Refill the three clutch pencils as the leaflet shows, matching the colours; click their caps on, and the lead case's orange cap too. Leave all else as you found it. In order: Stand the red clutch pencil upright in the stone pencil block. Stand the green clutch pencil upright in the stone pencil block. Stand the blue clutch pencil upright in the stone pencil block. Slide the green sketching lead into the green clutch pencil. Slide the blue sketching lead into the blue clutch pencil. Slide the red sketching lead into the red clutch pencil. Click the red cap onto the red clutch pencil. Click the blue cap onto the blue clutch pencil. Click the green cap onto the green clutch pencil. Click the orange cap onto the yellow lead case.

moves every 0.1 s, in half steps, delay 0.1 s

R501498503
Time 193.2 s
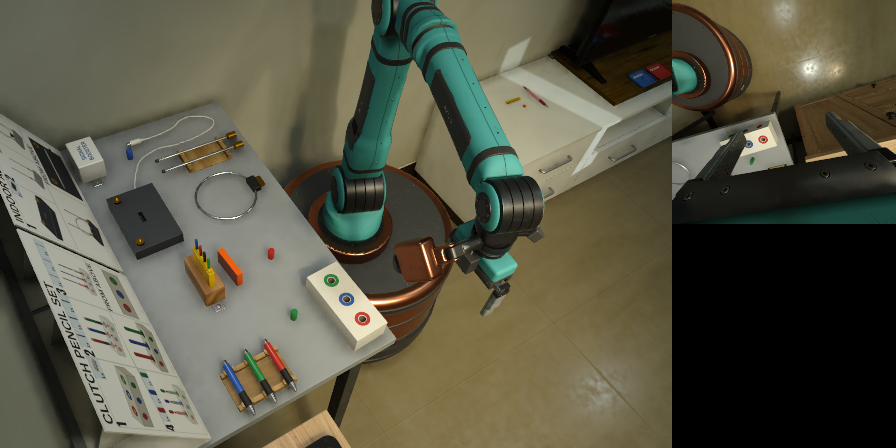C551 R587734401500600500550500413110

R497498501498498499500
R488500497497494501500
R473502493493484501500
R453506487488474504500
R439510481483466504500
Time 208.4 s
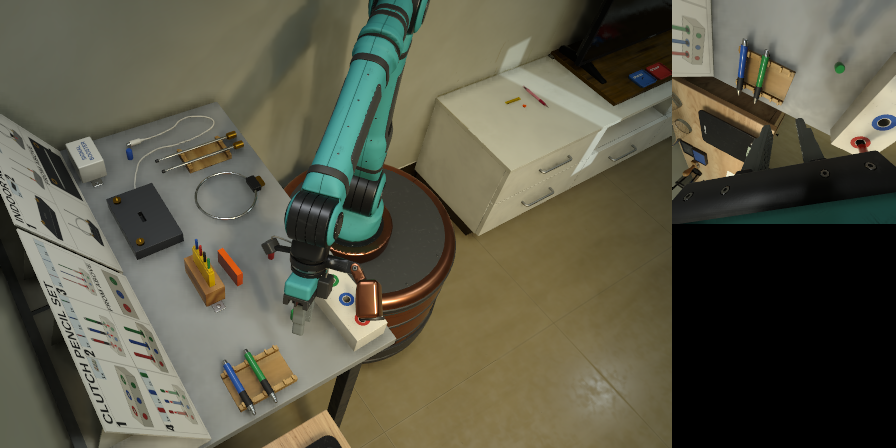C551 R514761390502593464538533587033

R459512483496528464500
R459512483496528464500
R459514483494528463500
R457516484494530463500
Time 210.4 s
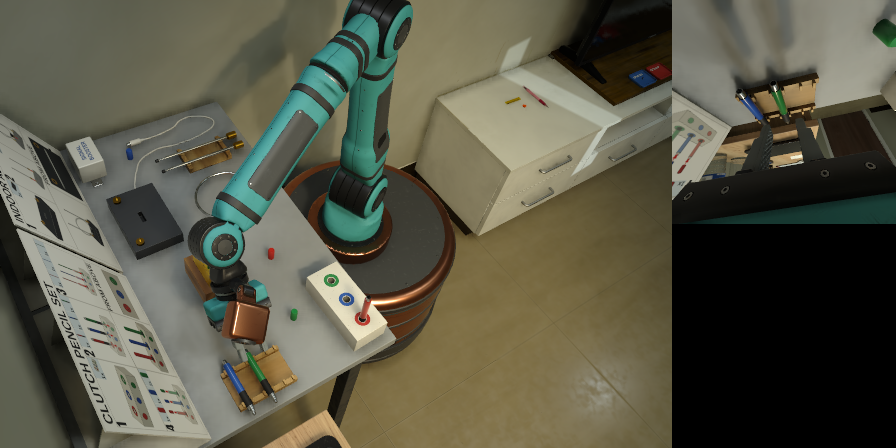C551 R494775381535578448583500556033

R507526494500498500500
R508544490
R508554492
R505550498
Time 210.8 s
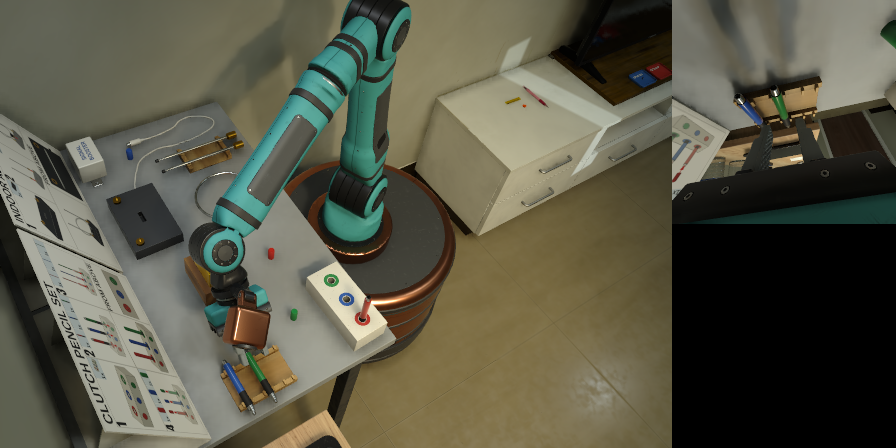C551 R494779380535578448583500556033

R502542501
R502524501
hold
R501500503
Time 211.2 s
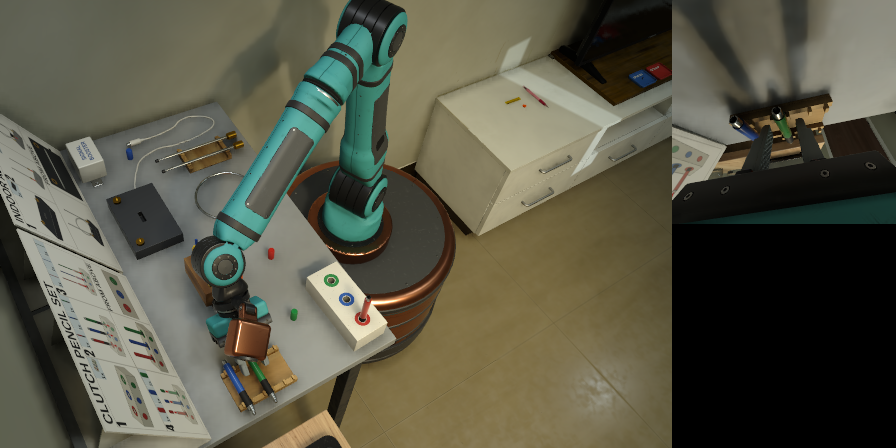C551 R495788379535578448583500556033

hold
hold
R501496503499500502467
hold
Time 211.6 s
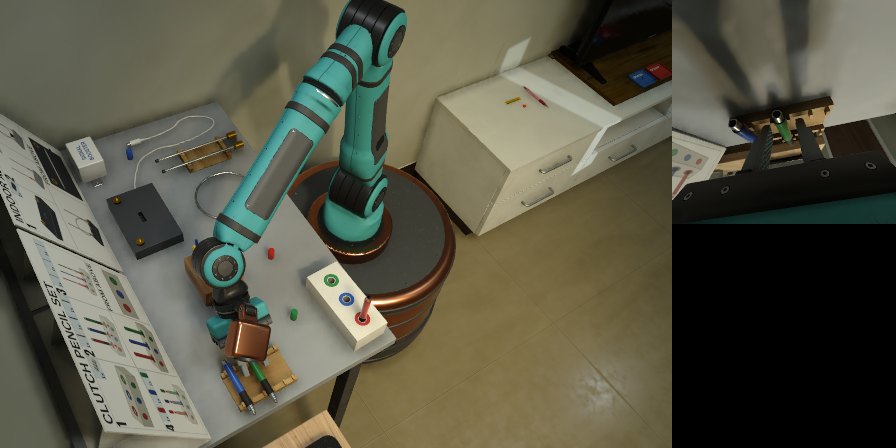C551 R495788379535578448583500556033

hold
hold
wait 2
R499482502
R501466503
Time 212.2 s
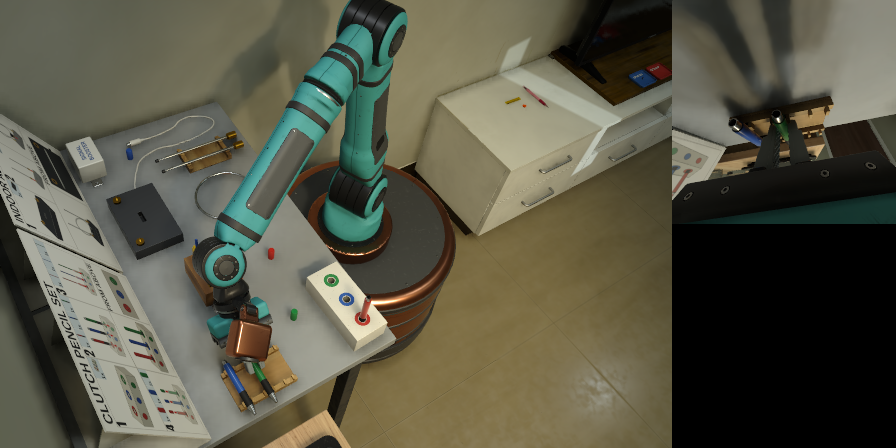C551 R495788379535578448583501556013

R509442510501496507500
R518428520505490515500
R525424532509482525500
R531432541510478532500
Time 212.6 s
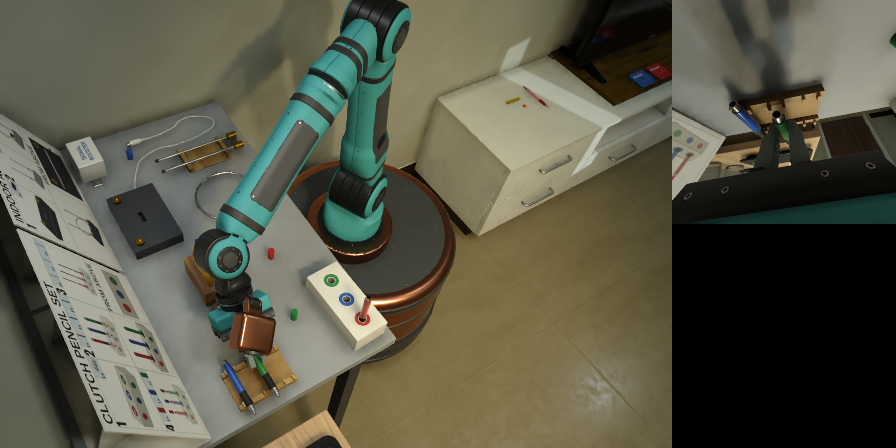C551 R496781380533580450581503558014

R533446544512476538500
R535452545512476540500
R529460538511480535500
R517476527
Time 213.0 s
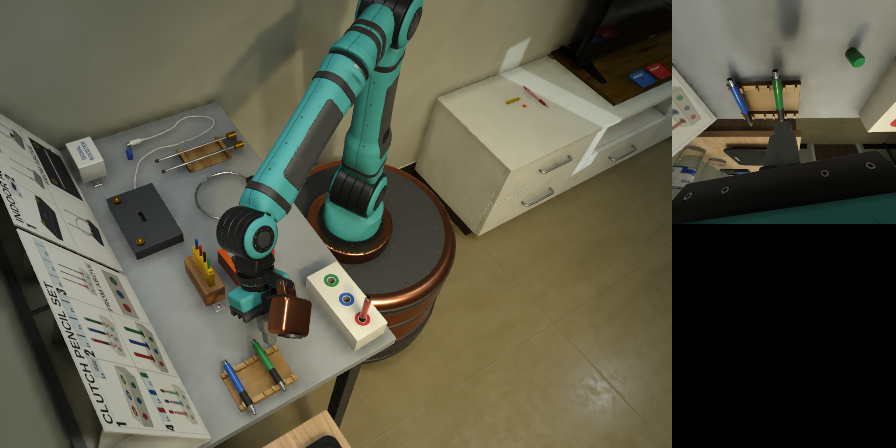C551 R502770387522589459571514569000

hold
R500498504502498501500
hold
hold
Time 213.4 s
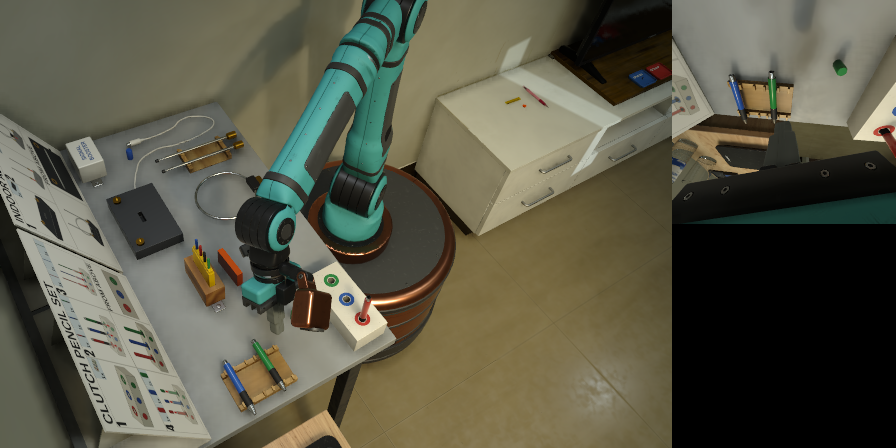C551 R504768390515592464565518573000

R501498503500500500532
R500500500497502497500
R497504497495504491500
R495510491492510482500
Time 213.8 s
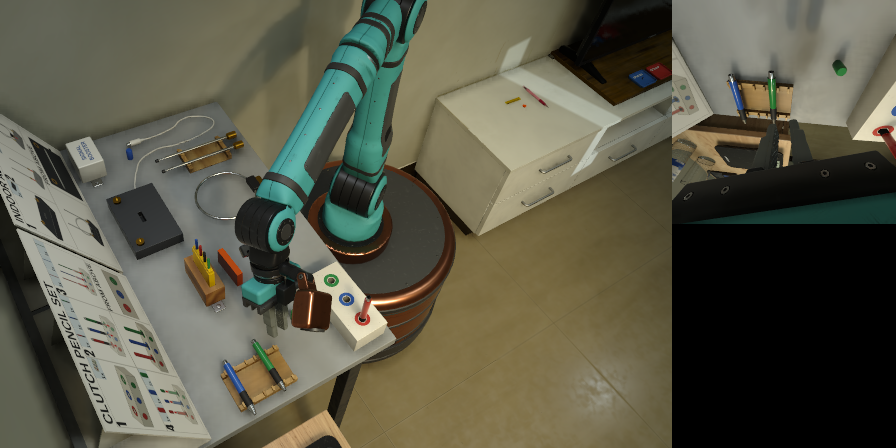C551 R504768390516592464565518574028

R494516484489514474500
R491520479486516466500
R490522478485518463500
R490520478485518463500
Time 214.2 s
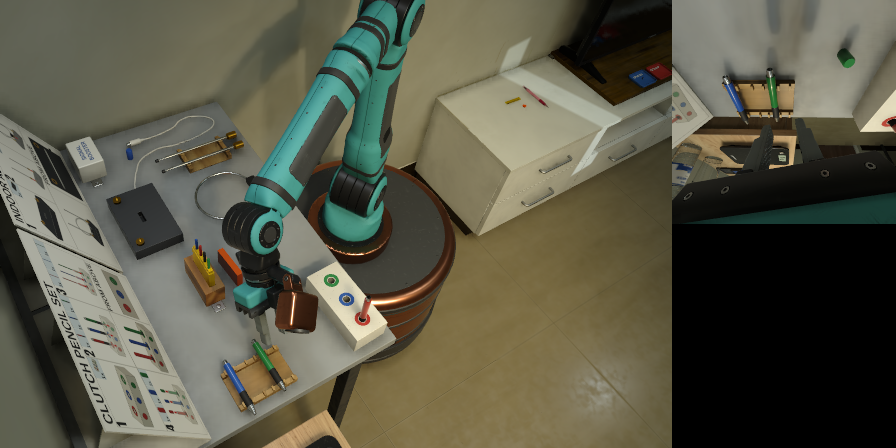C551 R503771387525587457572513568032

R491518481486518466500
R492514484487514473500
R493510491491510481500
R497504497
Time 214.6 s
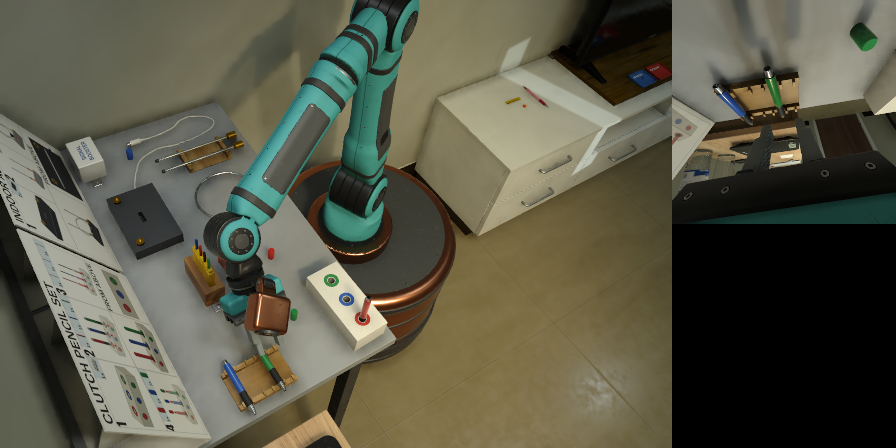C551 R501774384537576447581502559032

hold
hold
hold
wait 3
R503510497
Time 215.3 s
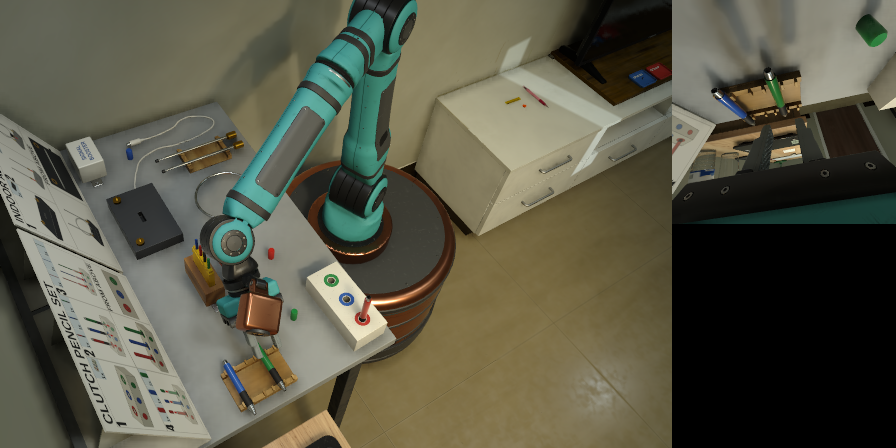C551 R500775383539573444582500557032

R508526492
R509544489
R508554490
R504550495
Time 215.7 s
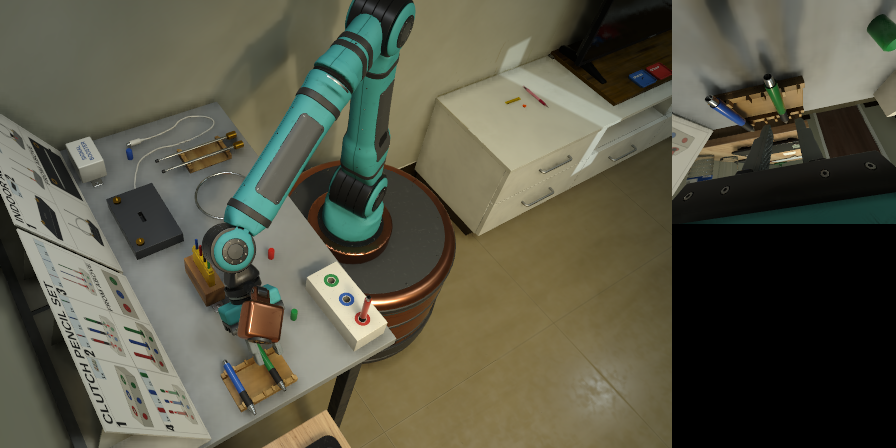C551 R501780381539573444582500557032

R502542501
R501524503
R501510503
hold
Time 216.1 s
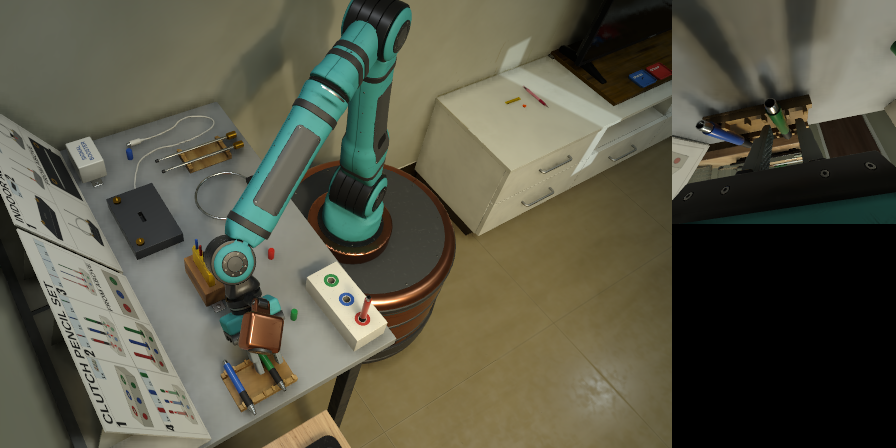C551 R502788381539573444582500557032

hold
hold
R499498502498500499468
hold
hold
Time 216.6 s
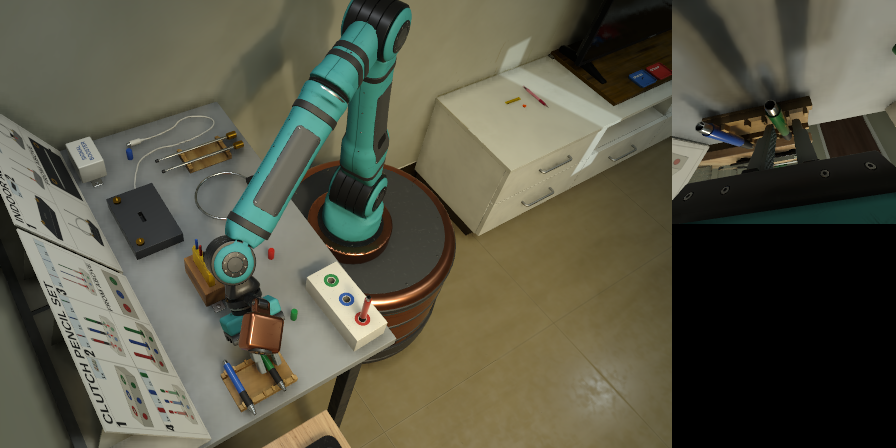C551 R502788381539573444582500557014

hold
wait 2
R501482503
R501466503501500503500
R506442511503496508500
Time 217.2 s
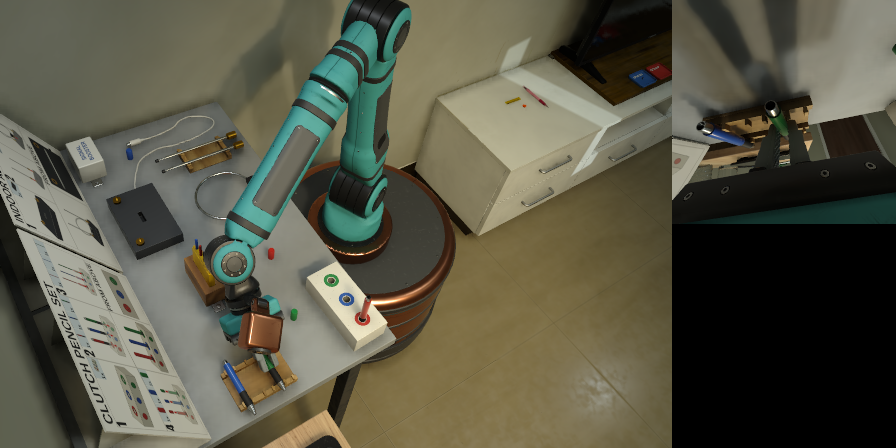C551 R502787381539573444582500557013

R513430521504490517500
R519432532507484525500
R525442539510478532500
R528454542512476538500
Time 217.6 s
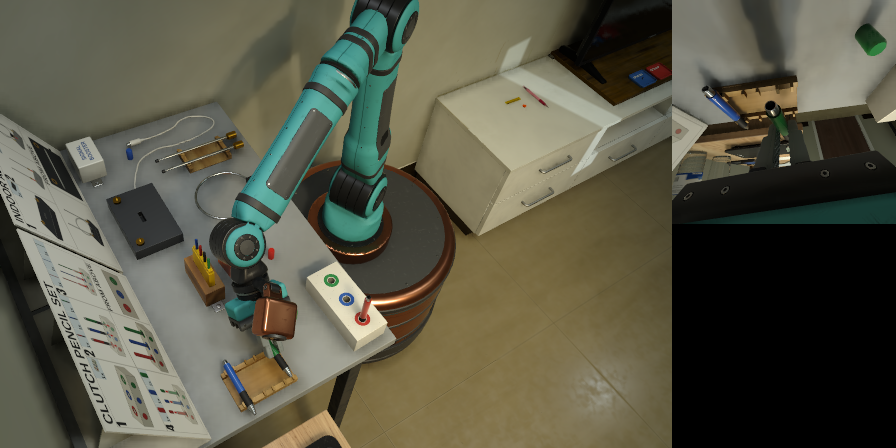C551 R504776384535578449578507562013

R529460545513476540500
R528466547512476540500
R526468546512476540500
R526472546512476538500
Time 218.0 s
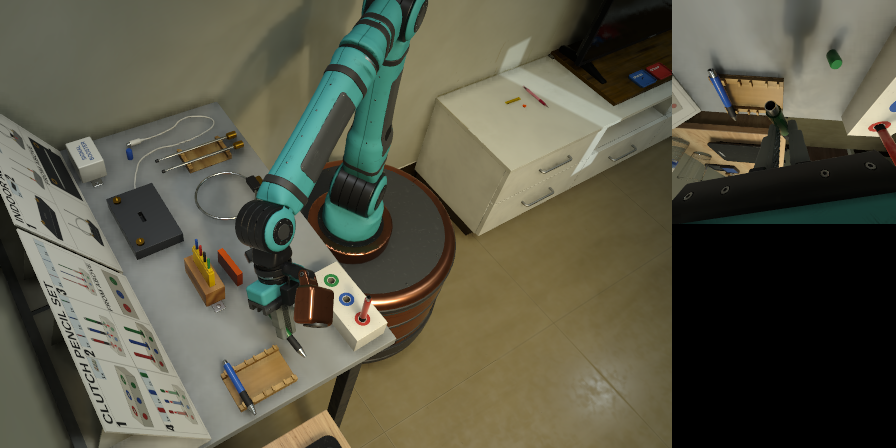C551 R509770391521589459565518574013

R527476544512476538500
R525478545512476538500
R525480545512476540500
R525480545513476540500
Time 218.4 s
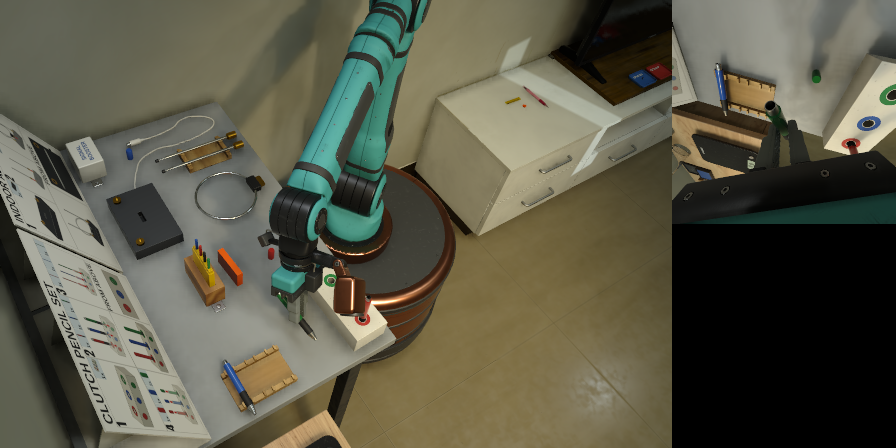C551 R513766399505595469548525584013

R525480545513476540500
R523480544512476538500
R523482544512476538500
R523482544512476538500
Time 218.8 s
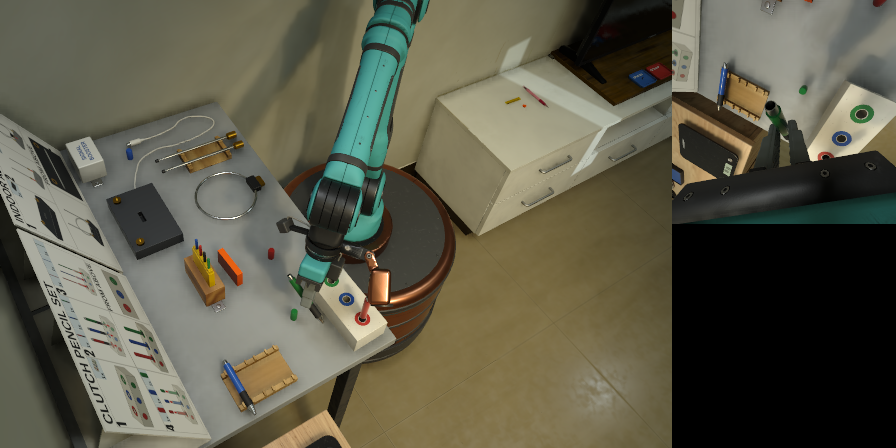C551 R517763406487596476528527592013

R523482544512476540500
R523482544512476540500
R523482544512476540500
R523484544512476540500
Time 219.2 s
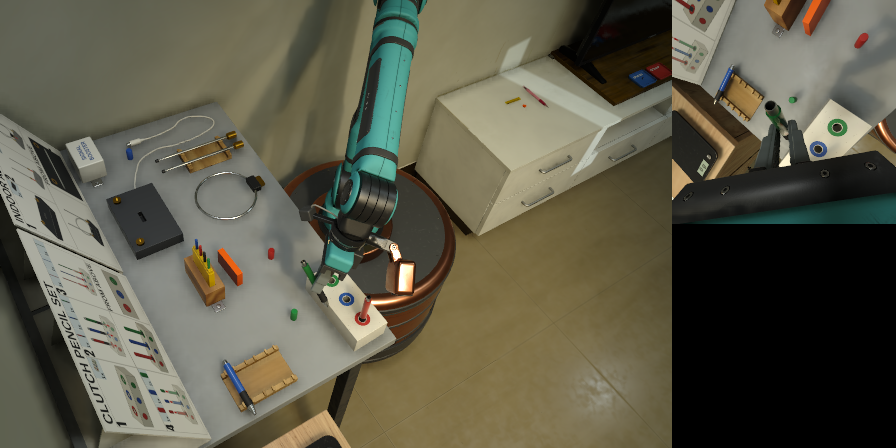C551 R521761413467592479508524597013

R521484543512476538500
R521484543512476538500
R521484543512478538500
R521484543512478540500
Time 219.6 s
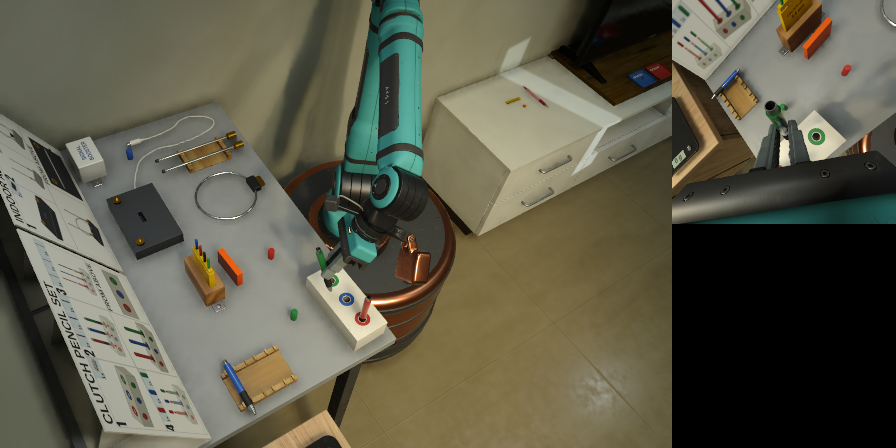C551 R525758420450584480489516598013

R522486542512476540500
R521496539511478537500
R518506534510480532500
R511522524507488520500
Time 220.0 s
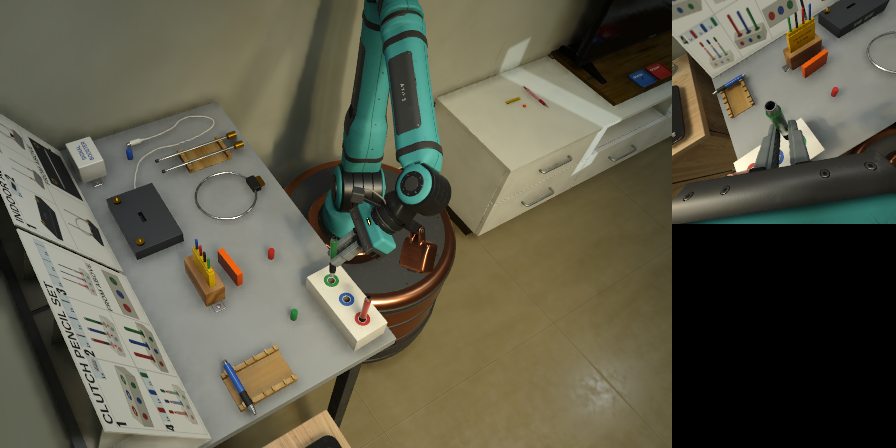C551 R529757427434572478473505596013

R505530513504494510500
R502524505
hold
hold
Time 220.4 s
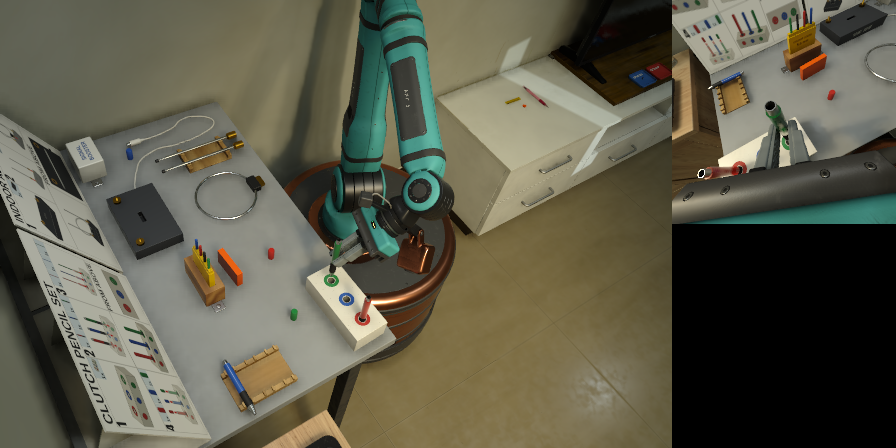C551 R529761429430568477469500595013

hold
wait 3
R504510502
R504522500
R504536500501500503500
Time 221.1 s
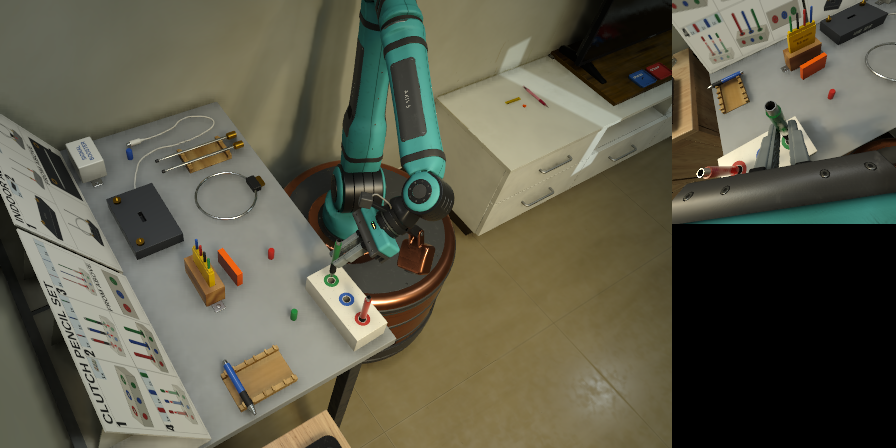C551 R530762429430568477469500595013

R504540500
R502544501
R501544503
R501540503
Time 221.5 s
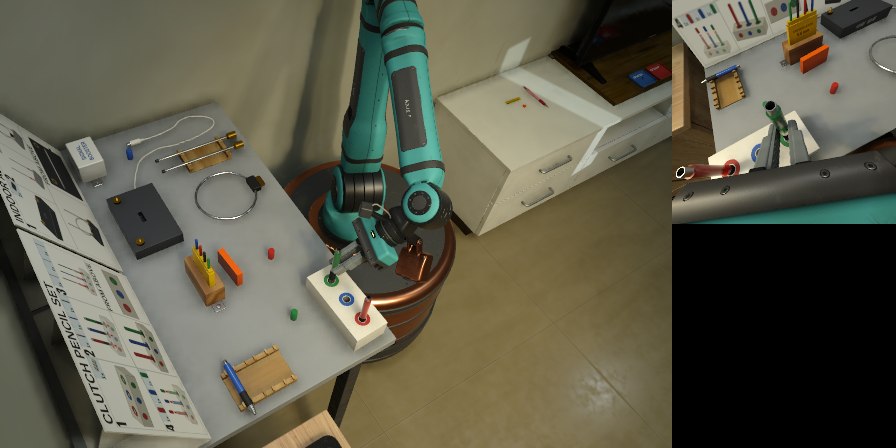C551 R530769429430567477469499595013

R501532503
R502520501
hold
hold
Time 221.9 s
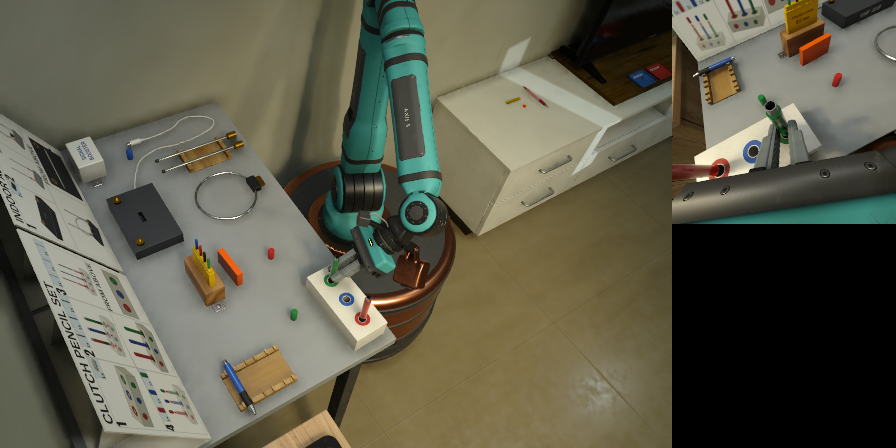C551 R530775429430567477469500595013

hold
R501498503498500499517
hold
hold
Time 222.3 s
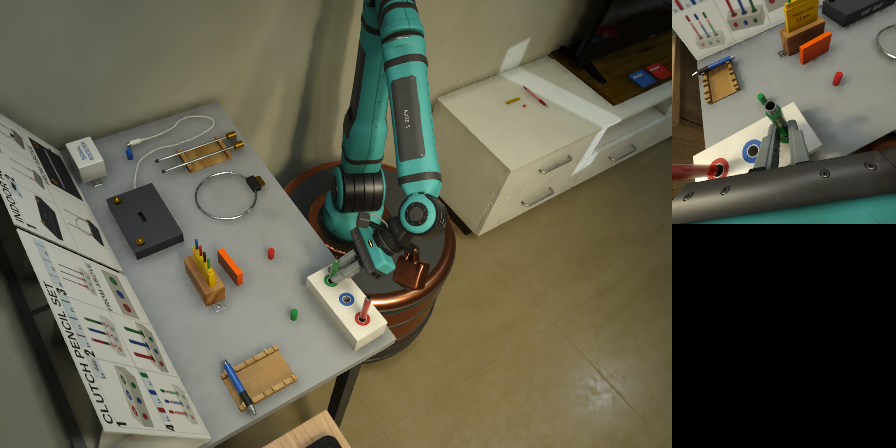C551 R530776429430568477469500595023

hold
hold
hold
hold
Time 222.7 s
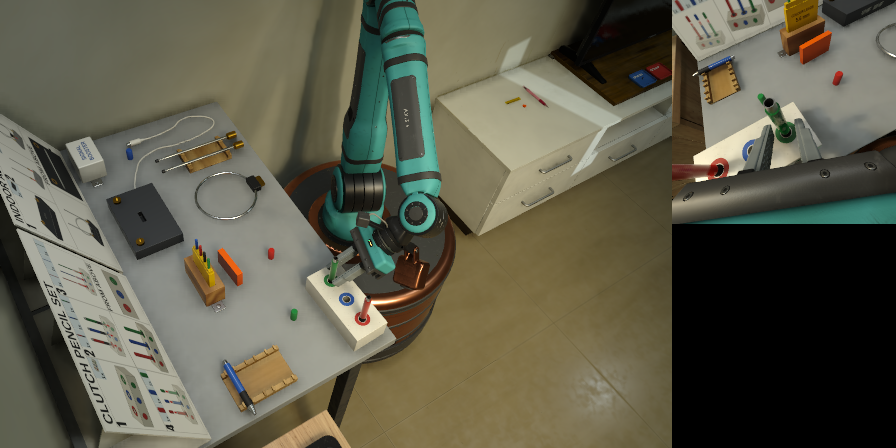C551 R530776429430568477469500595030

R501482503
R501462503
R499428502
R499404502501500498503
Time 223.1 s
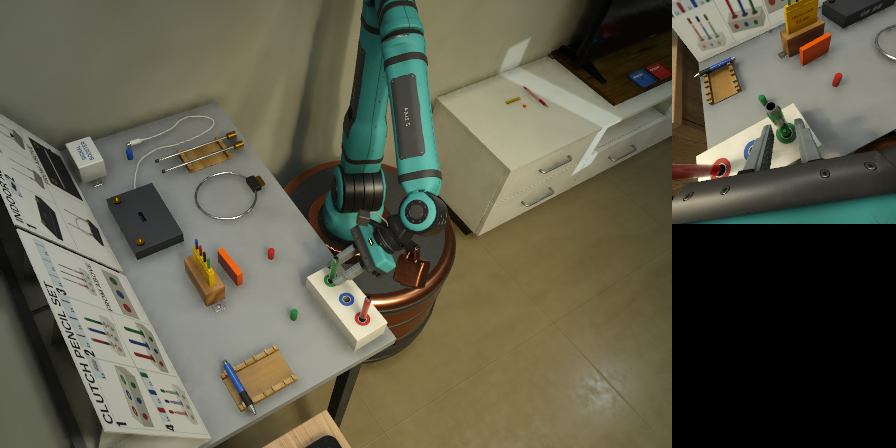C551 R530773429430568477469500595030

R496398500498506490500
R490412498494512482500
R483446493492518473500
R480476492490522468500
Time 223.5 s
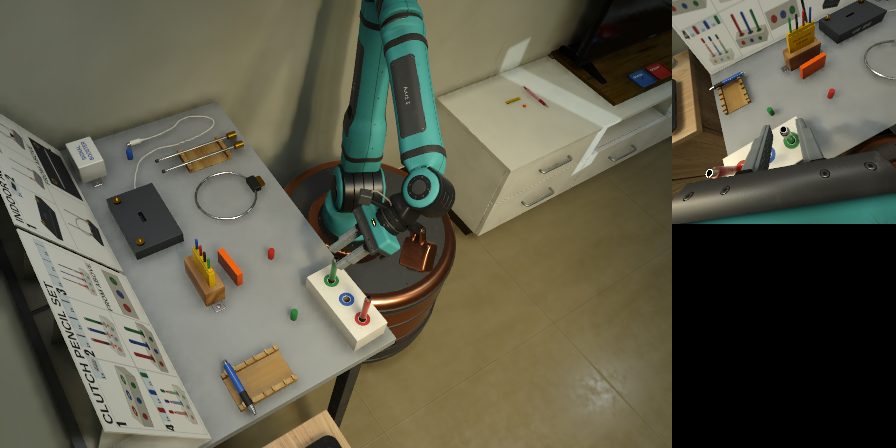C551 R529758429433571478471503596033

R479496489487524464500
R478504486486524462500
R477506482486524462500
R476506479488524462500
